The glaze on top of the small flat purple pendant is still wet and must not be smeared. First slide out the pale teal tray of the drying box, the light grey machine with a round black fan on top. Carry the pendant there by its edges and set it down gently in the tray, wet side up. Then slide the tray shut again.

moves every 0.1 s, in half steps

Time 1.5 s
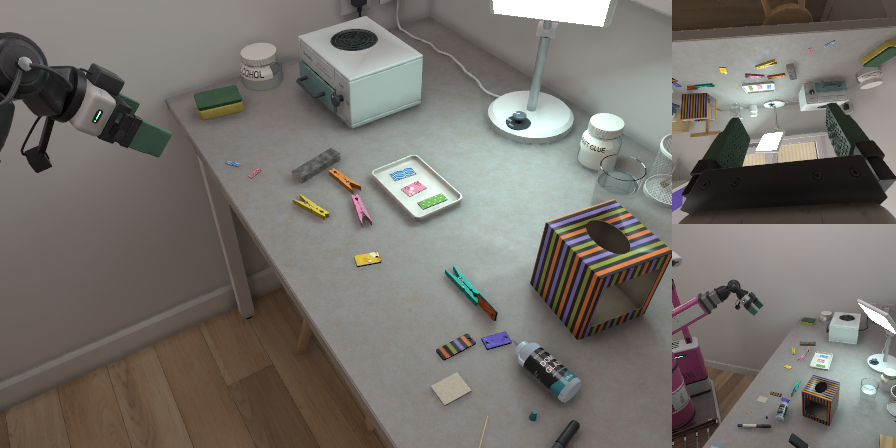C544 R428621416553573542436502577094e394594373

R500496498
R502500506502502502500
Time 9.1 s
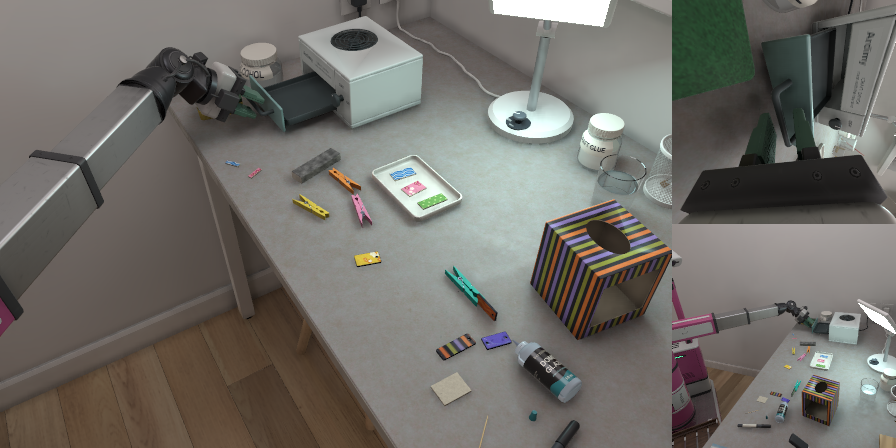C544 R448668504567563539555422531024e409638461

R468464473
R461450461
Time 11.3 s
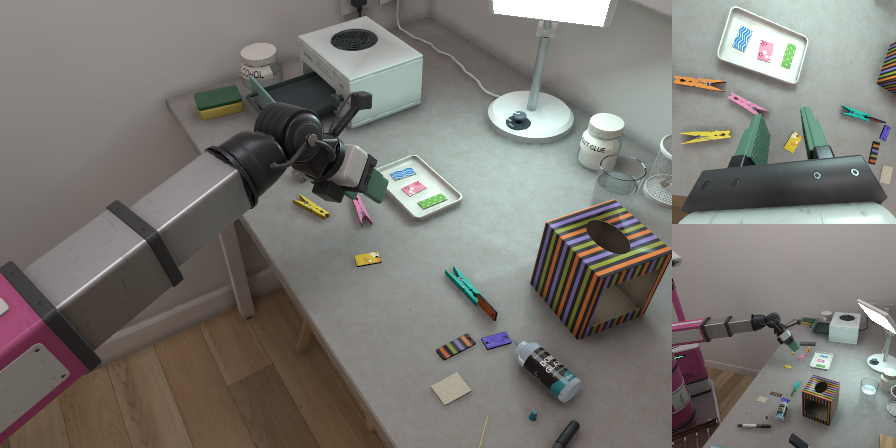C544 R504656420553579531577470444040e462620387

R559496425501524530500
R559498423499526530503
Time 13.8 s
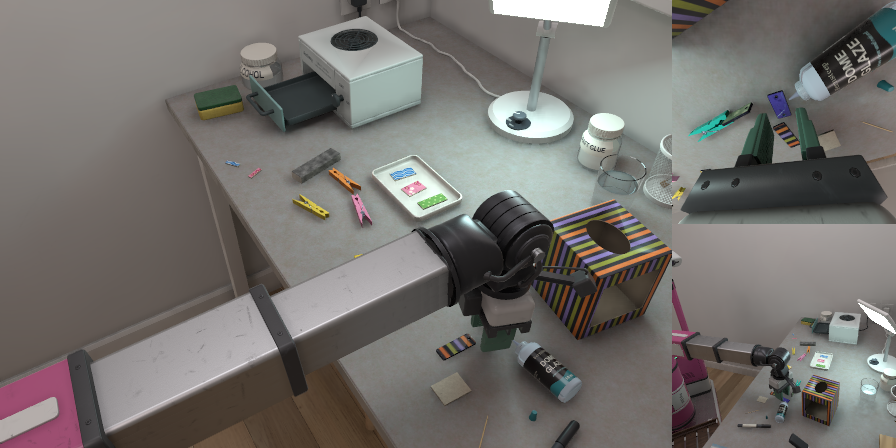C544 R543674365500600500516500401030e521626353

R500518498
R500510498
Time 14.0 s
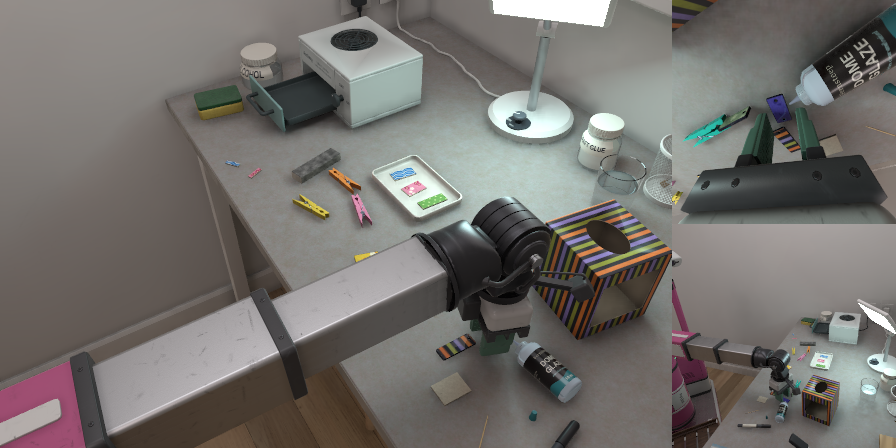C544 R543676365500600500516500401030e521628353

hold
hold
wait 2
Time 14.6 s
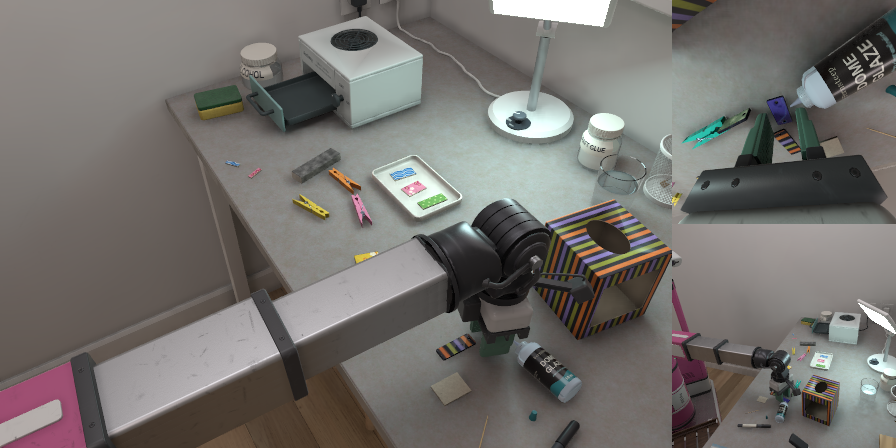C544 R543677365500600500516500401030e521629353

R506502502
R504502500
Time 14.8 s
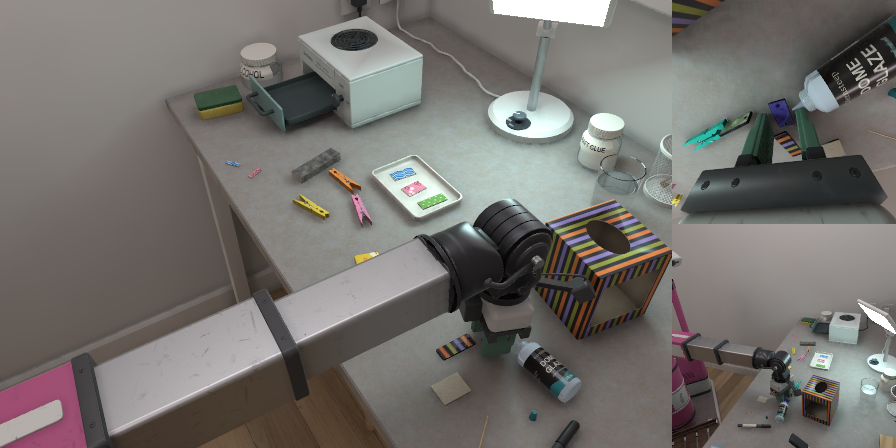C544 R544677365500600500516500401030e522630354

R502502500
R500502498
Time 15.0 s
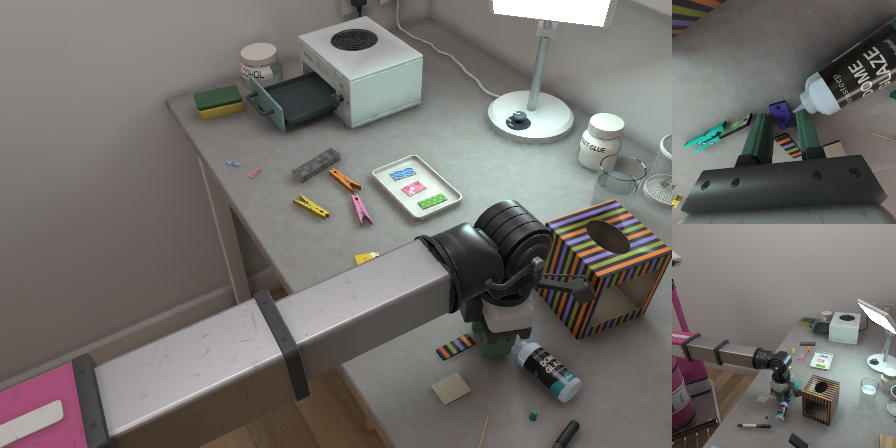C544 R544678366500600500516500401030e522630354

R500502498
hold
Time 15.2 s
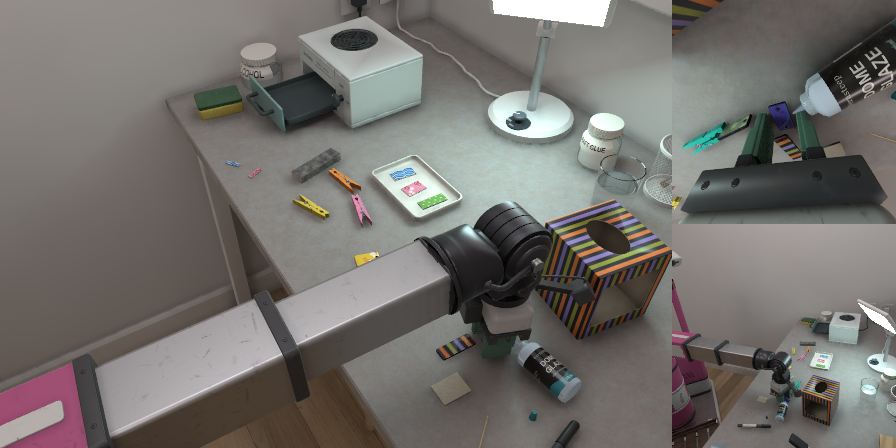C544 R544678366500600500516500401030e522631354

R500502498
R500502498
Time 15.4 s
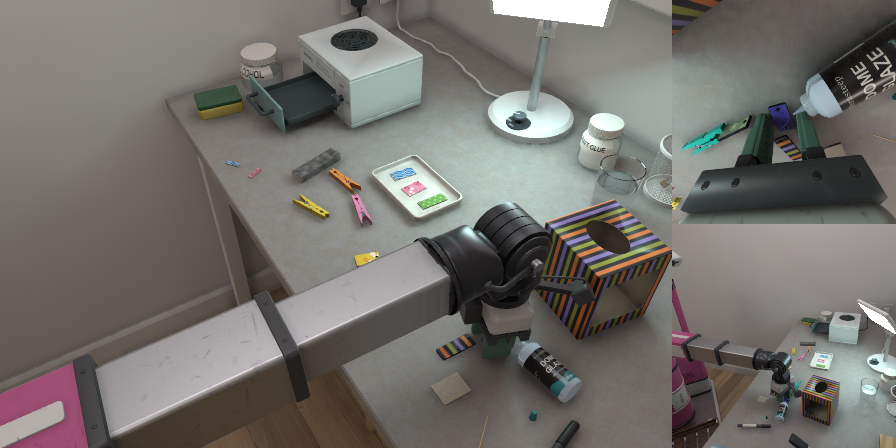C544 R544679366500600500516500401030e522631354

R500502498
R500498498
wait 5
R500498498500500500484
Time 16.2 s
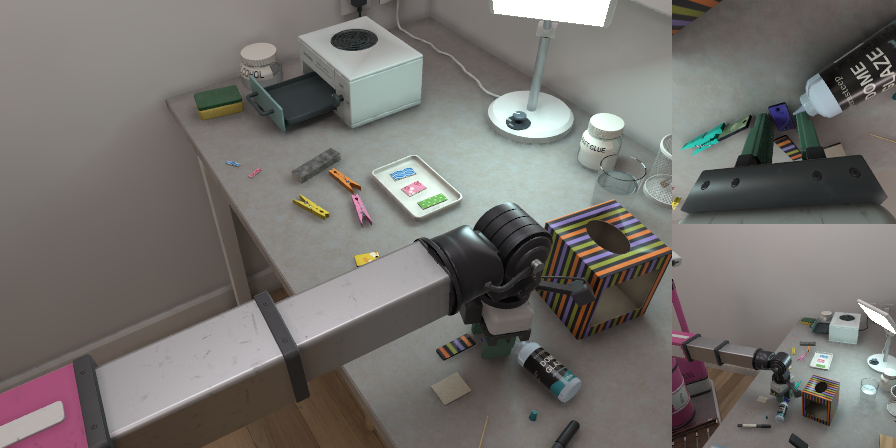C544 R544679365500600500516500401030e522631354

hold
hold
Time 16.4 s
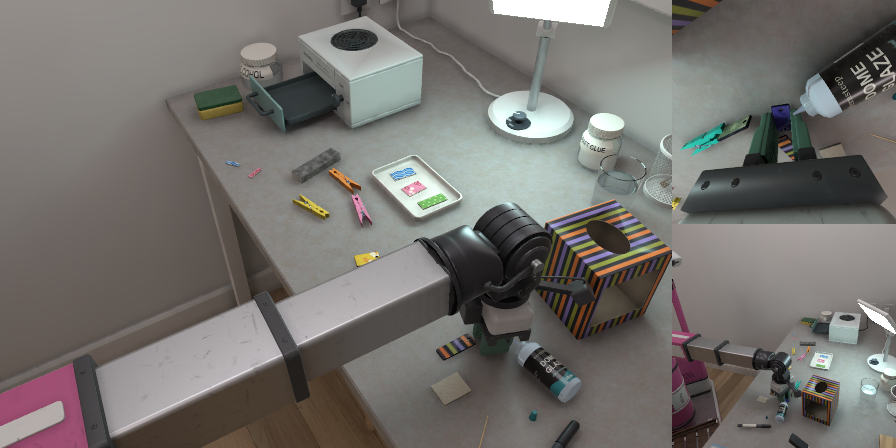C544 R544679365500600500516500401019e522631354

hold
R500494500
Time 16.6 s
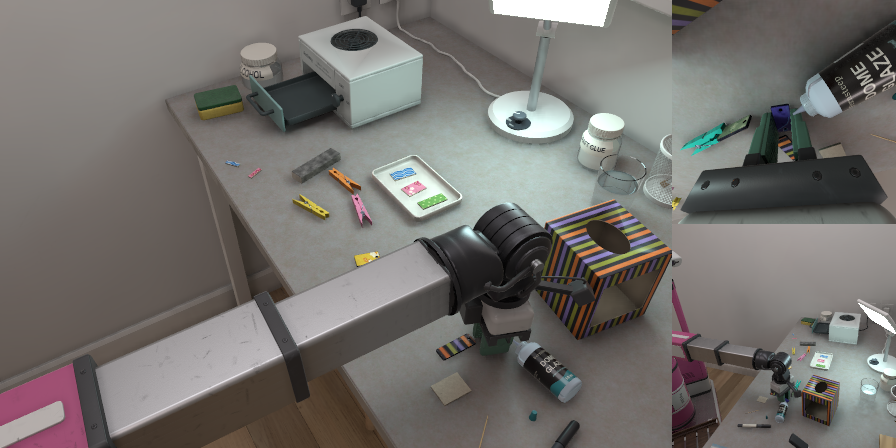C544 R544679365500600500516500401019e522631354

R500488502500500500494
R498476502
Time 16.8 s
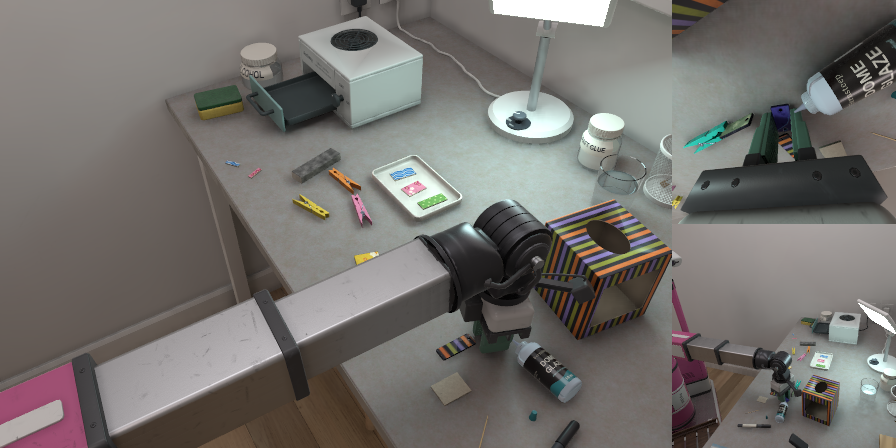C544 R544677366500600500516500401019e522630354

R498462500
R500448500
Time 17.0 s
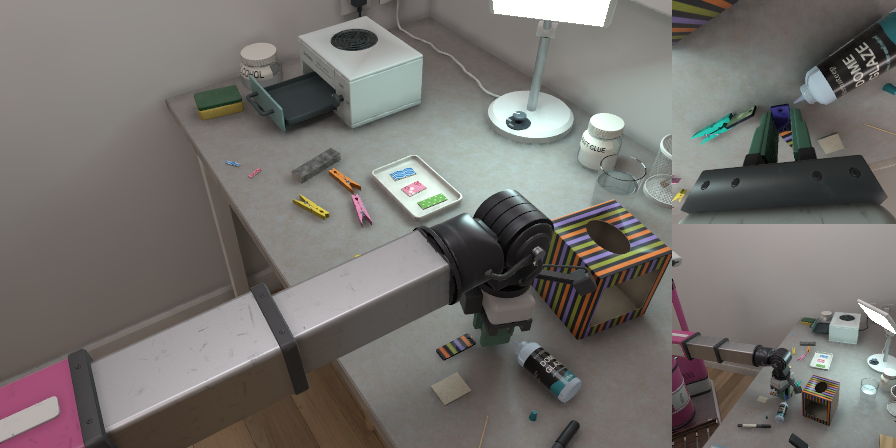C544 R543673366500600500516500401019e522627354

R500438500
R500446500
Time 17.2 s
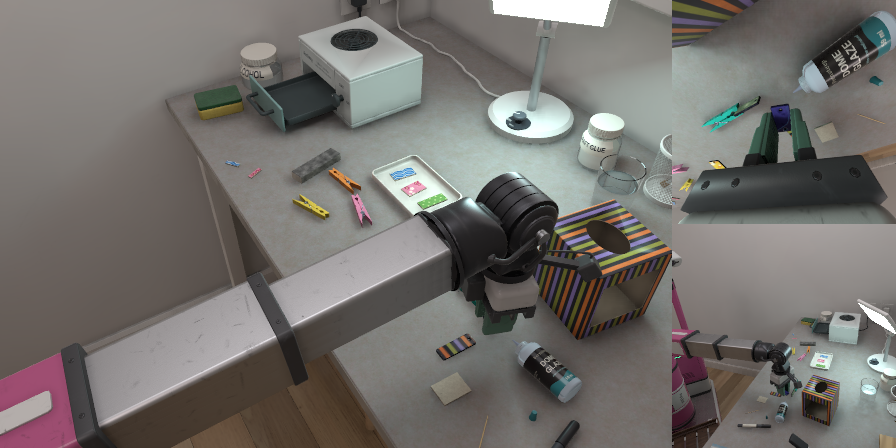C544 R544668366500600500516500401019e522622355

R500472498
hold
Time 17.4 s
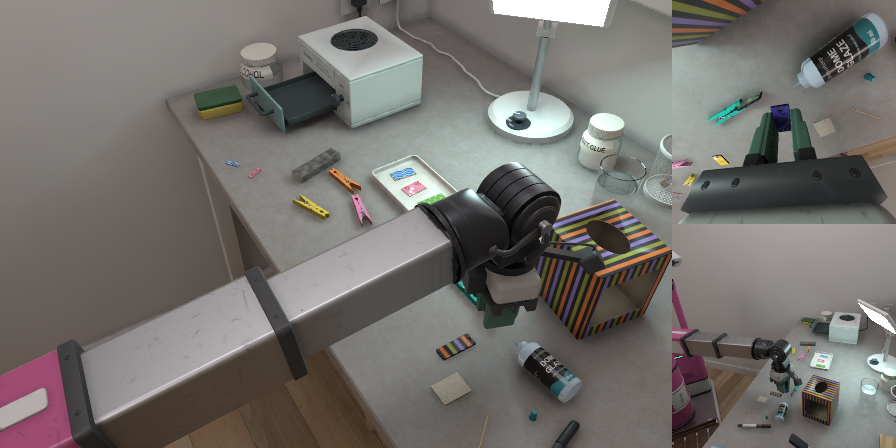C544 R544665366500600500516500401019e522619355

hold
R500496498
R500496500
R494494510500496500500
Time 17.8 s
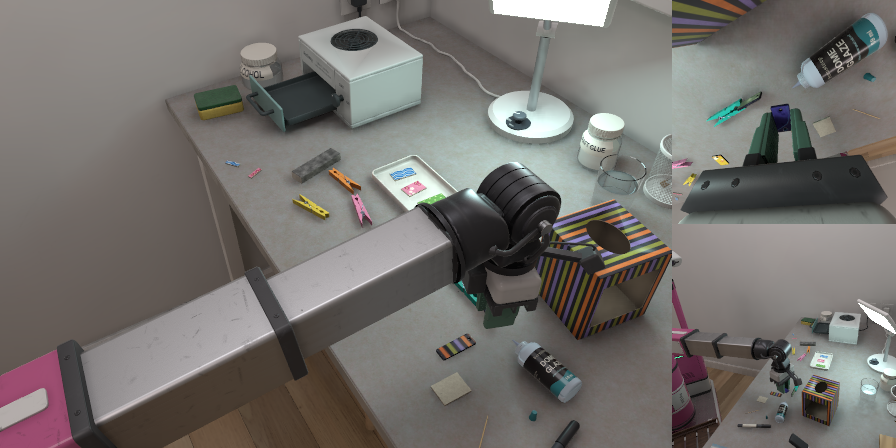C544 R544665366500600500516500401019e522619355

R486494524500490500500
R473488548500480500500
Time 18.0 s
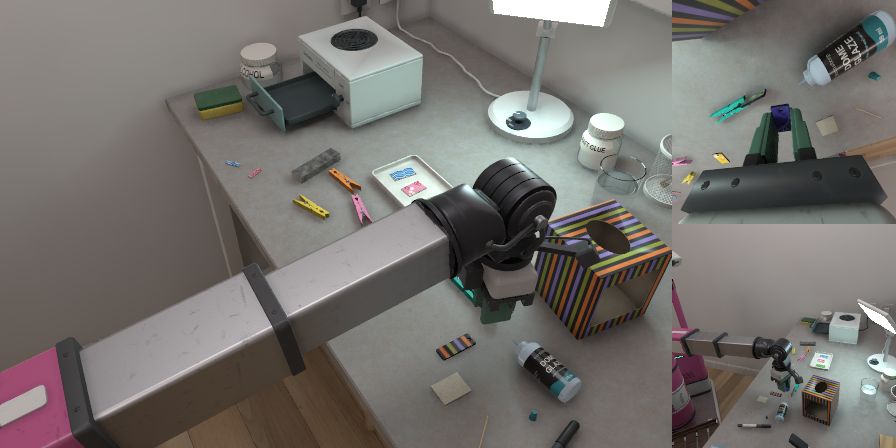C544 R542664369500600499519499402019e521618357

R461484571500472500500
R452482587502466500500
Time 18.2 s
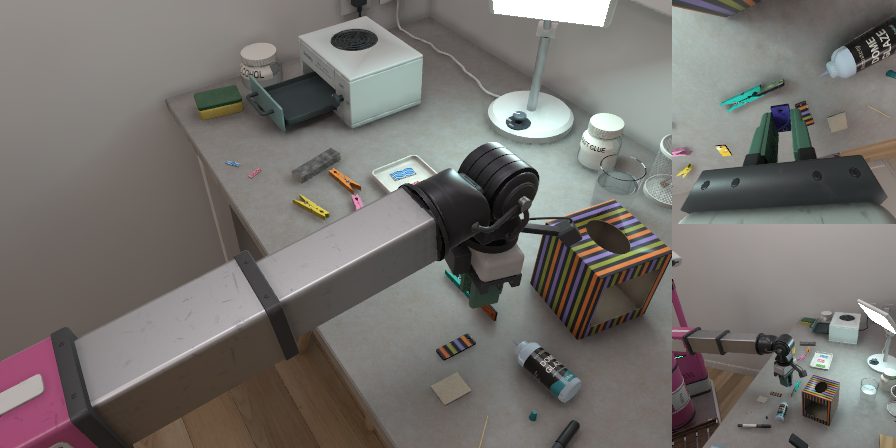C544 R539663374500600499526499404019e517617364

R448480595502462500500
R448480599500460500500
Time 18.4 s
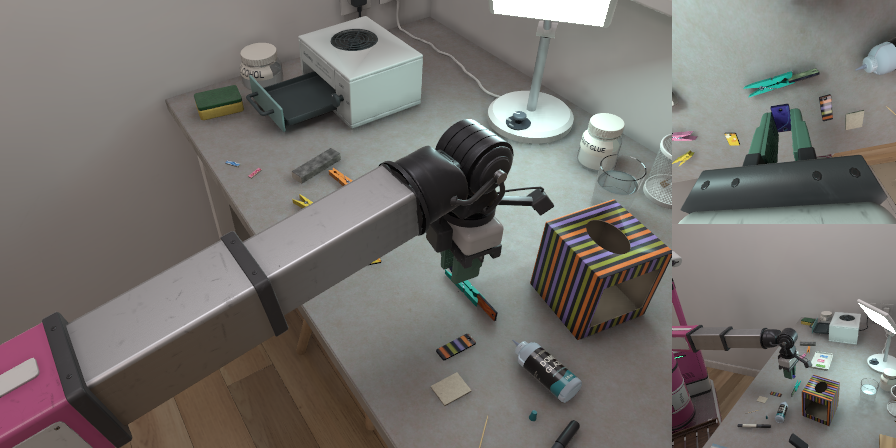C544 R533661386500600500542500409019e513616372

R448480599500462500500
R448480599502462502500
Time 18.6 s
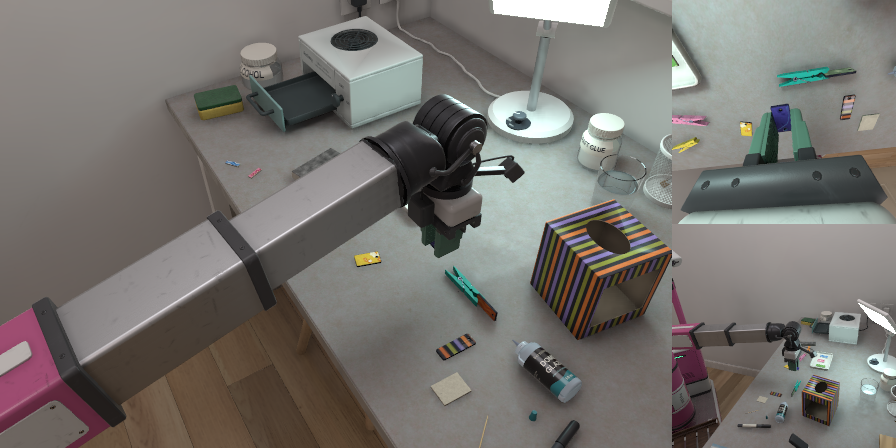C544 R527659397500600499554499416019e508614382

R446480597502462502500
R446480597500460500500
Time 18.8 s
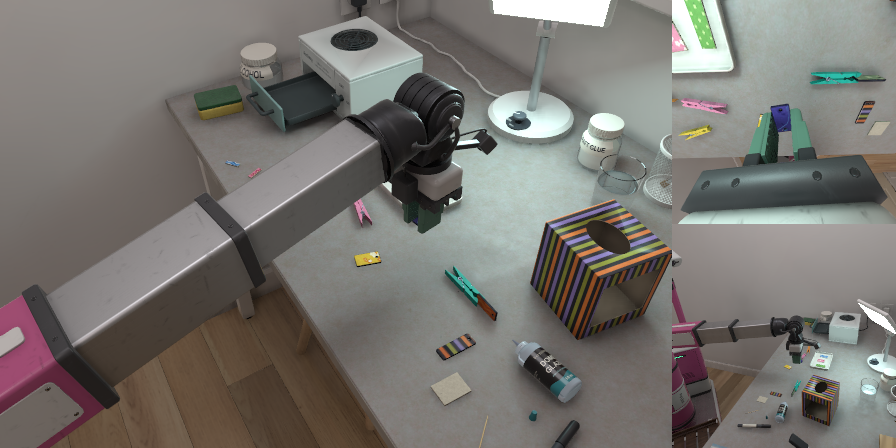C544 R521658407500600500566500425019e503612391

R446482599500460500500
R448484599502462500500
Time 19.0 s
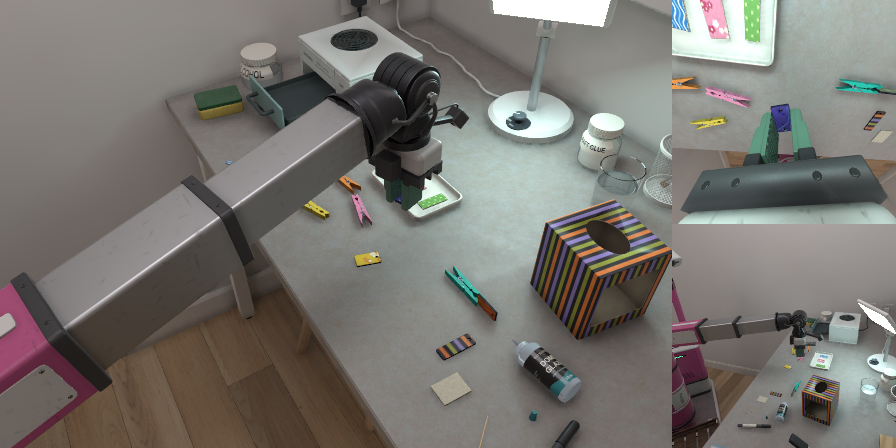C544 R516656418500600499576499435019e498611401

R448484599502462502500
R446486599500462502500
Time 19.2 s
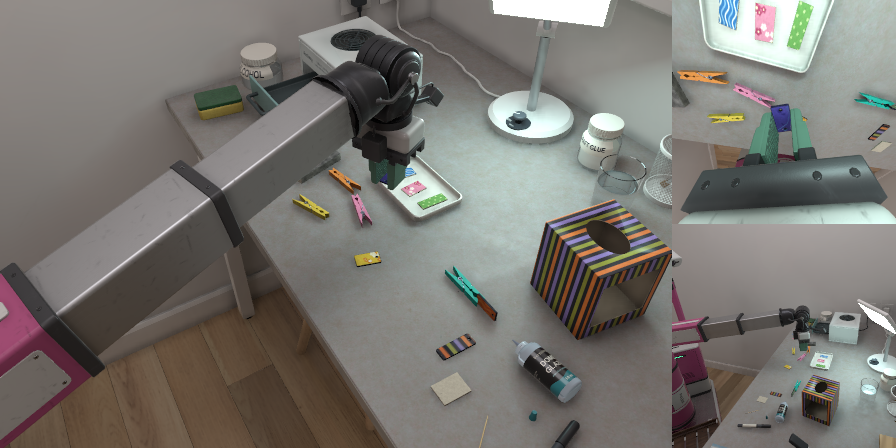C544 R511655426500600500582500443019e493609410

R446488599500462500500
R446492599502460500500
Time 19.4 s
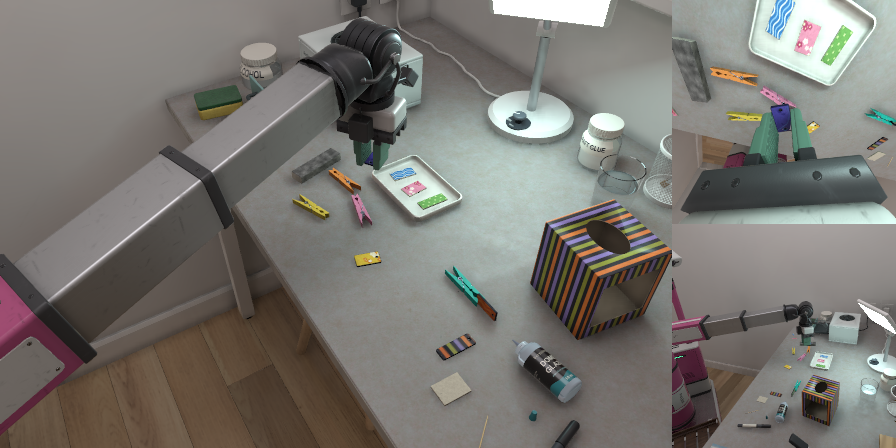C544 R504654439500600499591500459019e488608420

R448492599502460500500
R448494599500462500500
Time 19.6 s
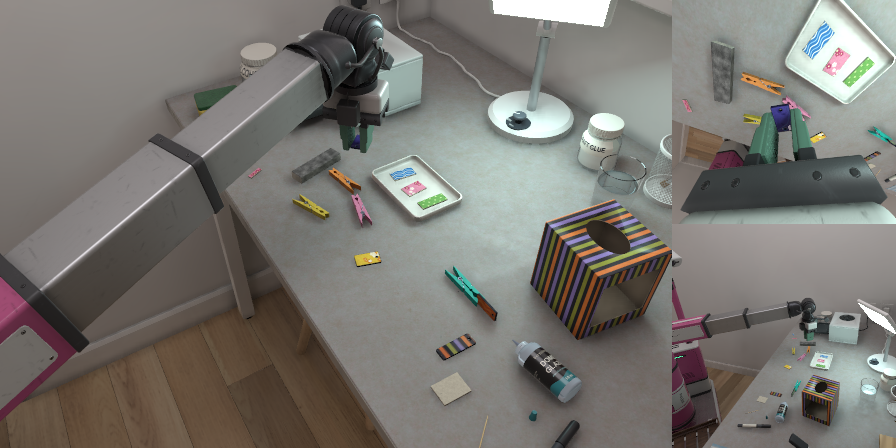C544 R498653450500600500596500473019e484608430

R446494599500462500500
R446496599500462502500
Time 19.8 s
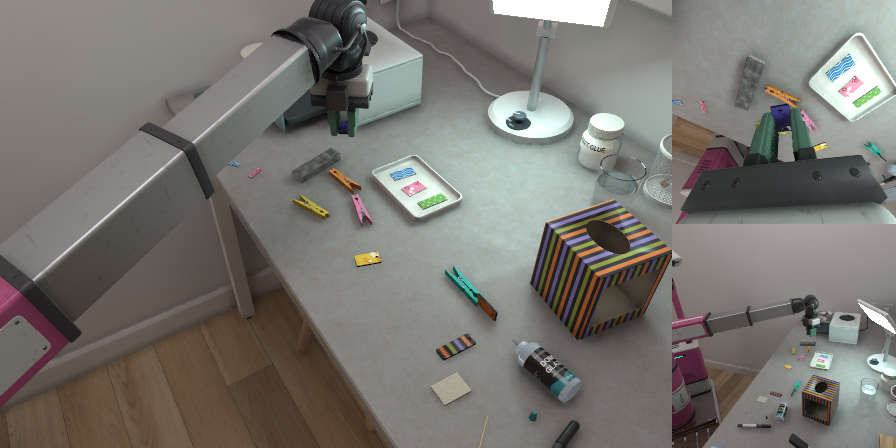C544 R493653460500600499599499486019e479608440

R446496599502462502500
R446496599502460500500
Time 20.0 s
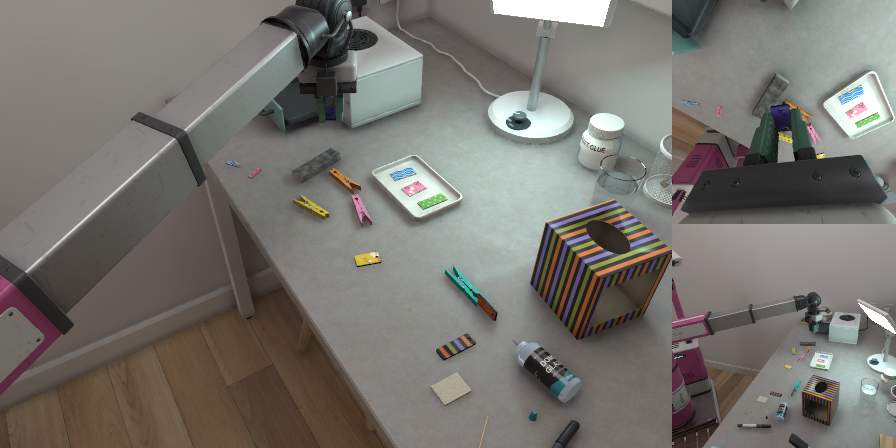C544 R487653471500600500600500500019e474608450

R446496599502460500500
R448496599500462500500
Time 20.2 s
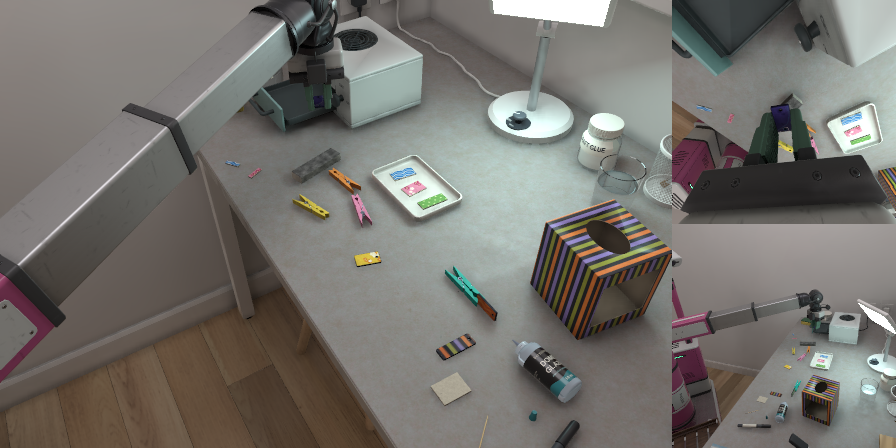C544 R481653481500600500599500515019e469607460

R448496599500462500500
R448496599500462500500
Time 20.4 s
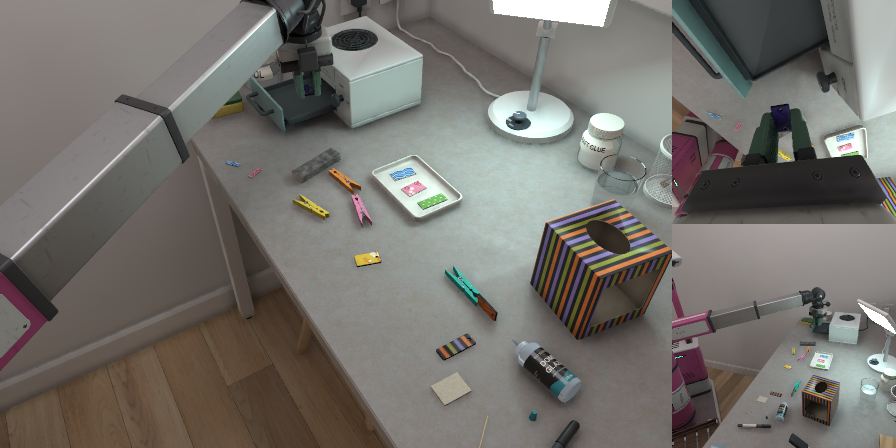C544 R475653492500600500596500529019e464607470

R450498593500464502500
R459508575502470502500
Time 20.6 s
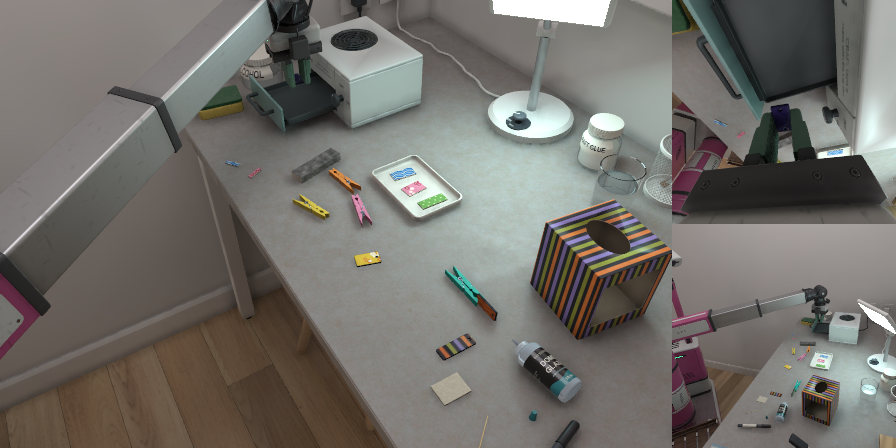C544 R470653502500600499591500541019e459607480

R471522553502480500500
R481542534502490500500
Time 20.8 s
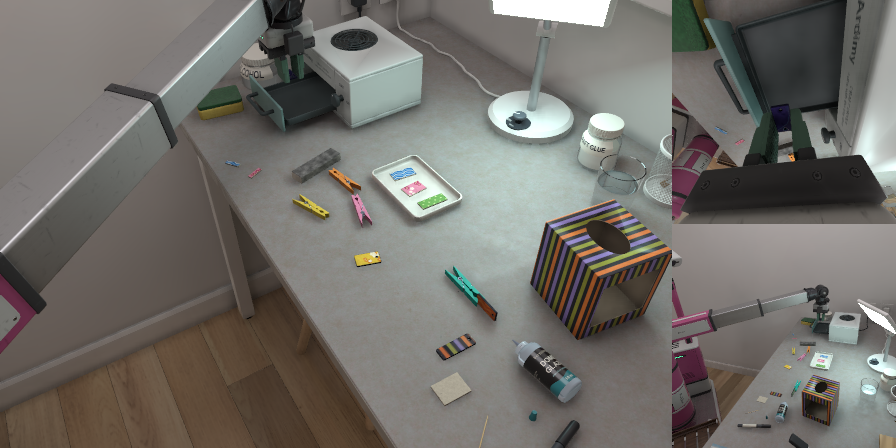C544 R466655508500600500587500549019e457609486

R490560518500496500500
R496560506
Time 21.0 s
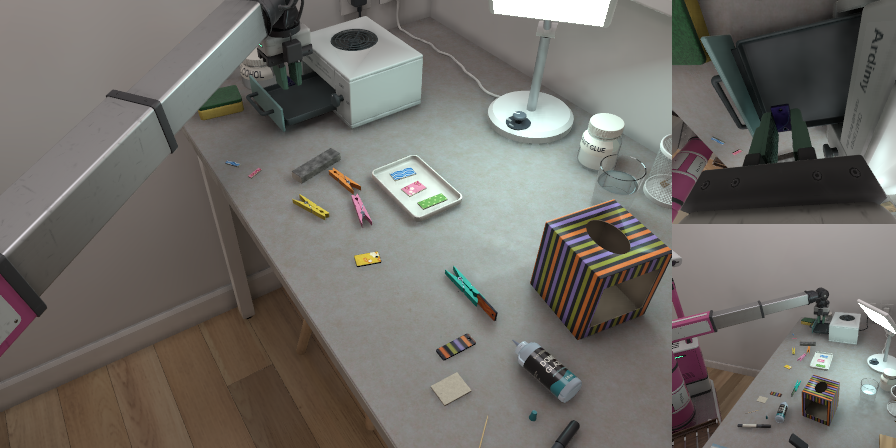C544 R465662511500600500586500550019e455615488

R500552502
R500538498
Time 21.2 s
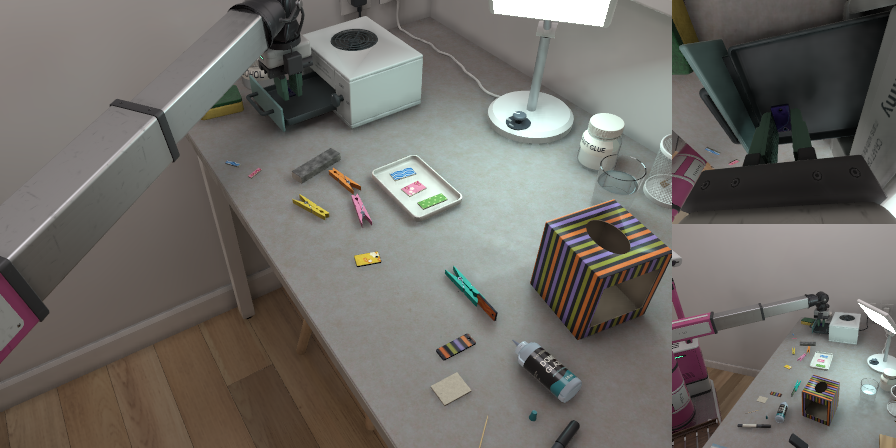C544 R465668511500600500586500550019e455621489

R500526498
R500512498
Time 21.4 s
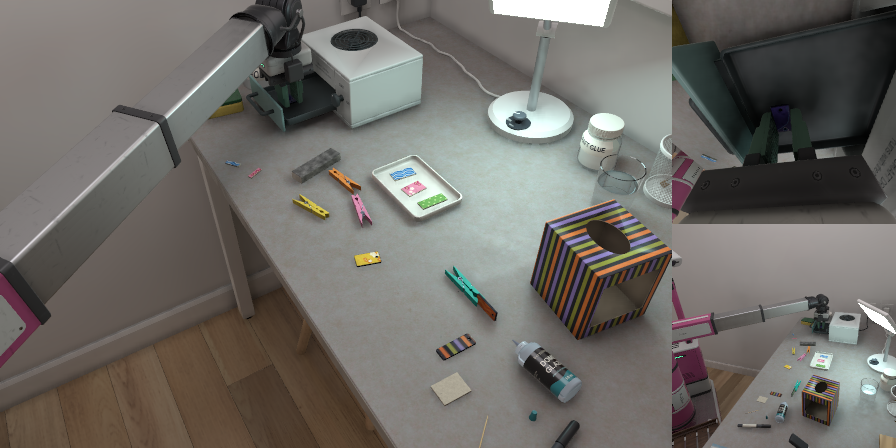C544 R465671511500600500586500550019e455624488

hold
hold
hold
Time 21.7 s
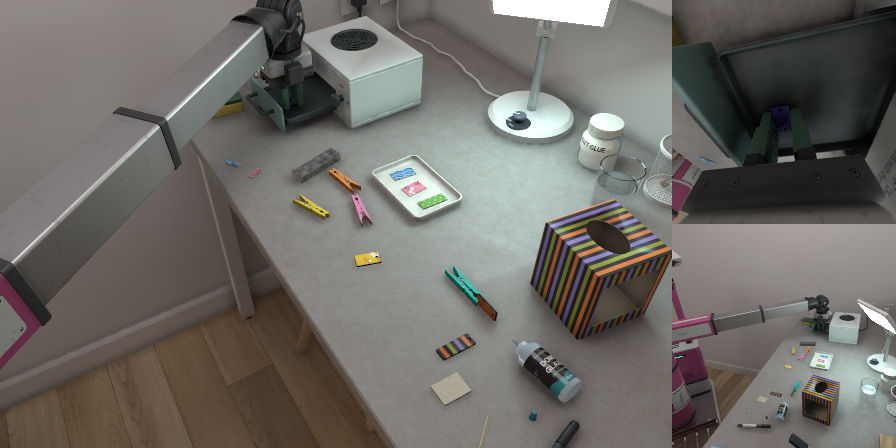C544 R465672511500600500586500550019e455624488

hold
R500498498
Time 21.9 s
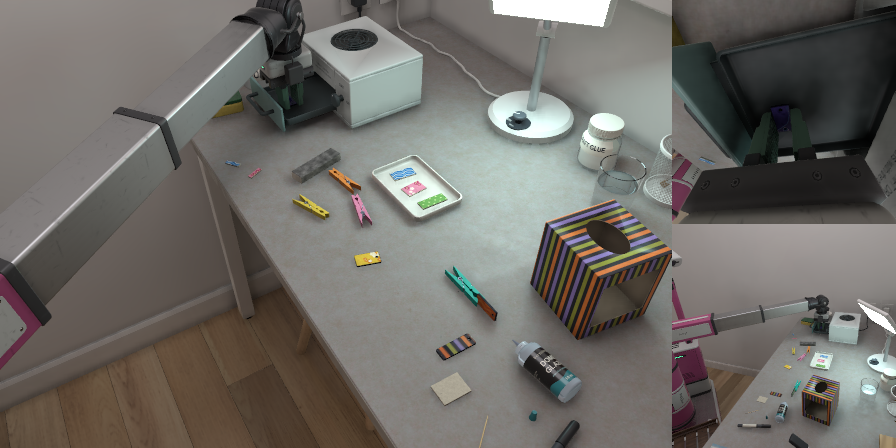C544 R465672511500600500586500550019e455624488

R500500498
R500502498
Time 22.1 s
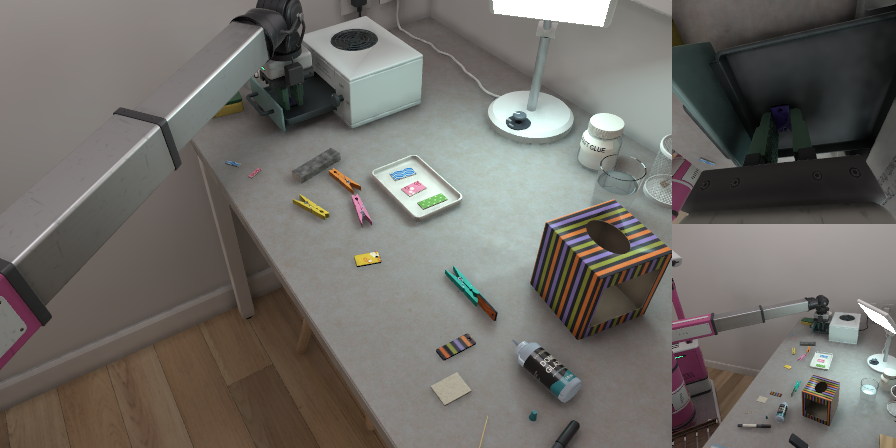C544 R465672511500600500586500550019e455625488

hold
R502500498
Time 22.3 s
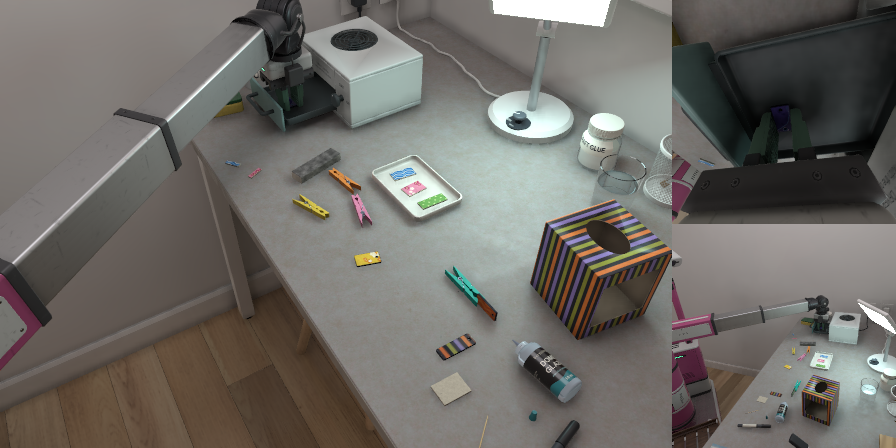C544 R465673511500600500586500550019e455625488

R502500498
R500502498
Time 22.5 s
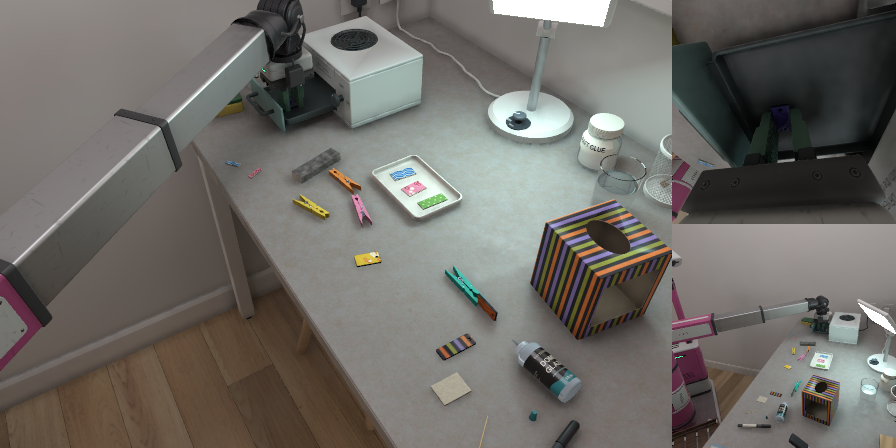C544 R465673511500600500586500550019e455626488

R500500498
R500500498
R500496498
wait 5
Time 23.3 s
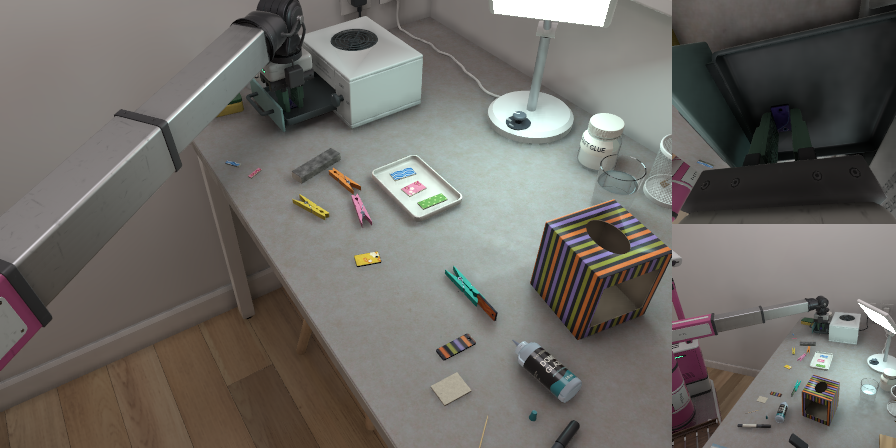C544 R465673511500600500586500550019e455626488

R502496498500500500512
hold
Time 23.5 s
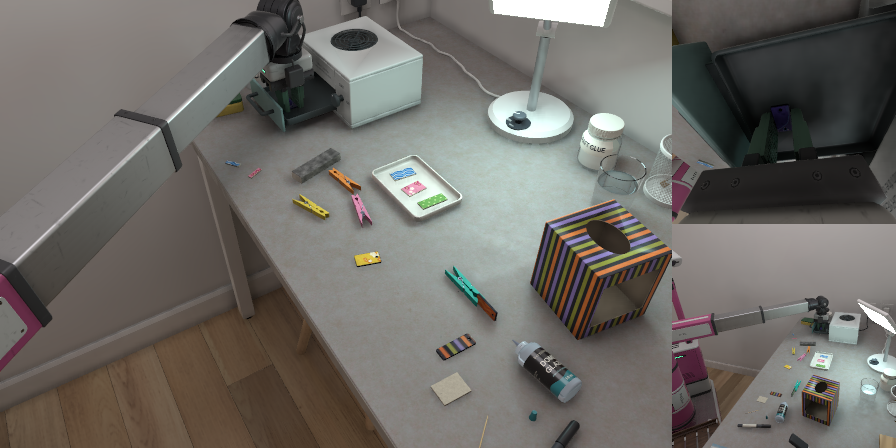C544 R465673511500600500586500550031e455626488

hold
hold
R500492498
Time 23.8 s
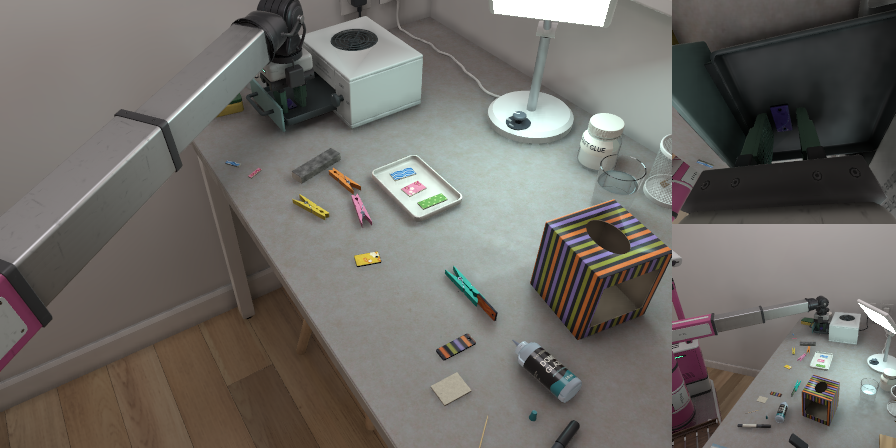C544 R465673511500600500586500550031e455626488

R500480498
R500462498
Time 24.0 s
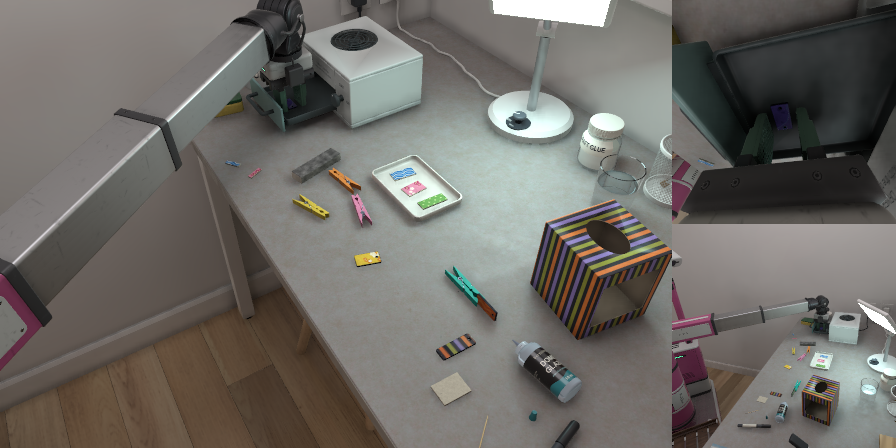C544 R465672511500600500586500550031e455625488

R500444500
R500434500
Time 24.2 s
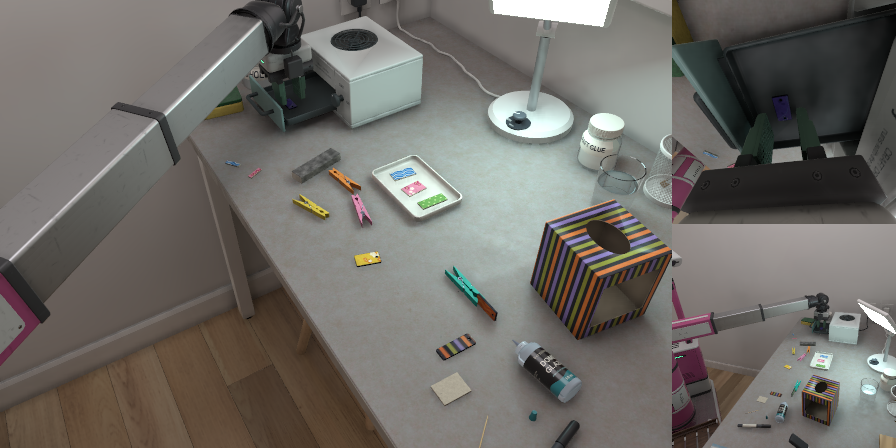C544 R465667511500600500586500550031e455620488

R500432498
R500448498
